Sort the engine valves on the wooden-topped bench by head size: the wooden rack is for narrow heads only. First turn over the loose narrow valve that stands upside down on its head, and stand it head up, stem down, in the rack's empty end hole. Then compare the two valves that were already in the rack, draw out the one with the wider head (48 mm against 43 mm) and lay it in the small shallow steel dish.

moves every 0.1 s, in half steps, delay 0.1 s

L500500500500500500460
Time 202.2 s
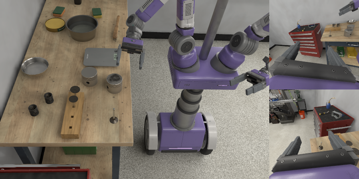C547 R505691466491535407401488505094e565622538 L626697445411520459469539587094e691628517

L482504500501500499460
L453512499505502497460
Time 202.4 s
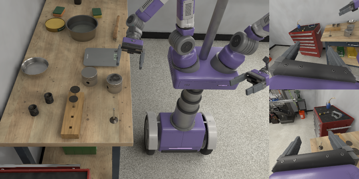C547 R505691466491535407401488505094e565622538 L626697445411520459469539587094e691628517

L426520499510504495500
L411524498511504494460
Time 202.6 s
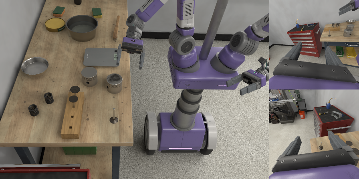C547 R505691466491535407401488506094e565622538 L620698445411522461471537588074e690629515

L402526499511502494467
L401526500512502495500
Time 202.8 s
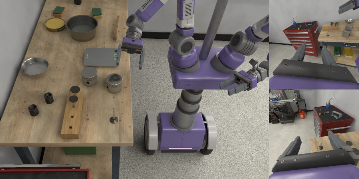C547 R505691466491535407401488506094e565622538 L609701445411526463473534590054e687629511

L401528500512504495500
L401528498511504494500
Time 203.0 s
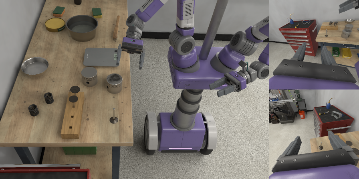C547 R505691466490535407401488506094e565622538 L598704445411529466475530592052e684630505

L401526498511504494500
L401524500511504494500
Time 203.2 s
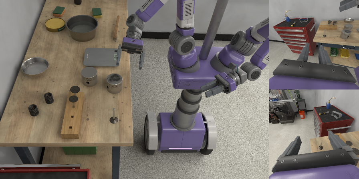C547 R505691466490535407401488506094e565622538 L587707445411533469477527594034e678632498

L402526499511504494500
L401526498514502493500
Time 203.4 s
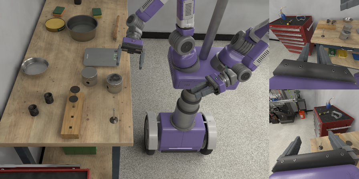C547 R505691466490535407401488506094e565622538 L576710445411536472479523595034e672633493

L401526498514502493500
L401524498511504494500
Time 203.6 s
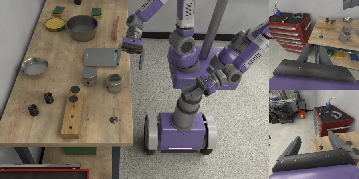C547 R505691466490535407401488506094e565622538 L565713445412540475481519596034e665636488

L401524498511504494500
L401526498511504494500
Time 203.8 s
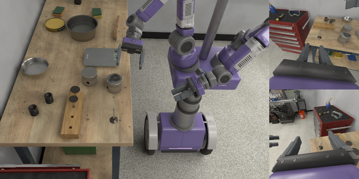C547 R505691466490535407401488506094e565622538 L554716445413543478483515597034e657639484

L401526498511502494500
L402526496512502495500
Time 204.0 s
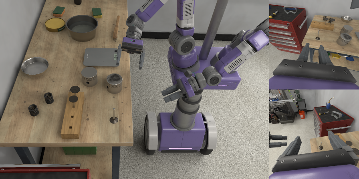C547 R505691466490535407401488506094e565622538 L543719445413546482485511598034e650643480

L403528497510504495500
L403530495510504495500
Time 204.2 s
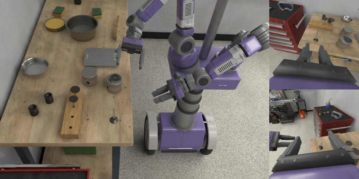C547 R505691466490535407401488506094e565622538 L533722445414549485486507599034e643649476

L403532495508502497500
L406534489507500498500e444610464
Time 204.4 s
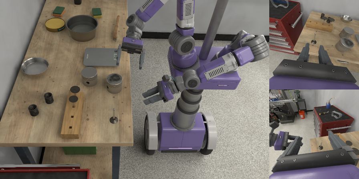C547 R505691466490535407401488506094e565622538 L522725445415551488488503599034e639660470

L412534491505500497500e438602483
L427536489504500498500e440586498
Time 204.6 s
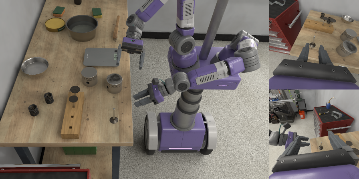C547 R505691466490535407401488506094e565622538 L511729445416553490489501599034e633672465

L454526491e459556504
L481512494e483522504
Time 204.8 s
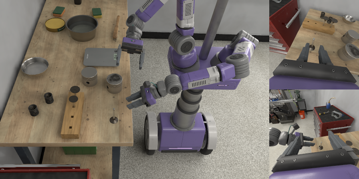C547 R505691466491535407401488506094e564622538 L504733444416554491489499599034e626682465

hold
hold
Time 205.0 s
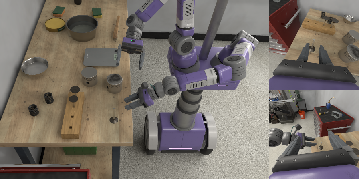C547 R505691466491535407401488506094e565622538 L503733444416553491489500599034e624685465

hold
L500500497
L494504498
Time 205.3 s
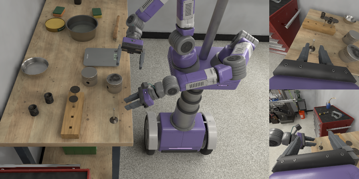C547 R505691466491535407401488506094e565622538 L503733444416553491489500599034e624684465

L474518496
L454534494
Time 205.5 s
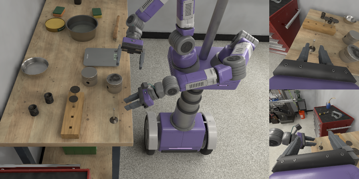C547 R505691466491535407401488505094e565622538 L503734443416553490489500599034e623685465

L443542492
L442542494
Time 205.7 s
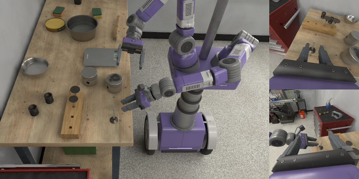C547 R505691466491535407401488506094e565622538 L498737443416553491489500599034e618691467

L453534496
L467524495
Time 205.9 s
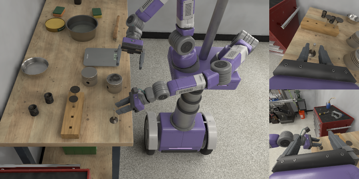C547 R505691466491535407401488506094e565622538 L491742442416553491489500599034e611700471

L483510495
hold
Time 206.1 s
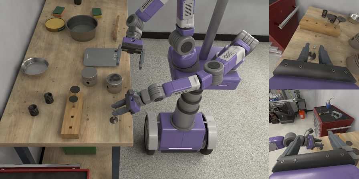C547 R505691466491535407401488506094e565622538 L488745442416553491489500599034e606705476

hold
L500500500499500499466
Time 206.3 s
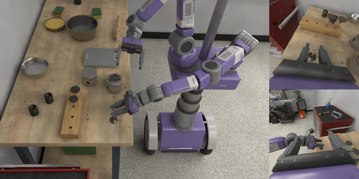C547 R505691466491535407401488506094e565622538 L487745441416553491489500599034e604705477

hold
hold
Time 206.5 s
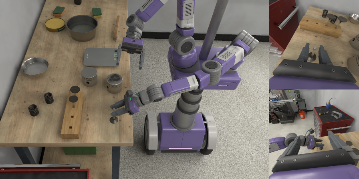C547 R505691466491535407401488506094e565622538 L487745441416553490489500599034e604705477

hold
hold
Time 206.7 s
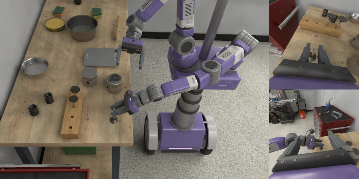C547 R505691466491535407401488506094e565622538 L487745441416554490489500599021e604705478

hold
hold
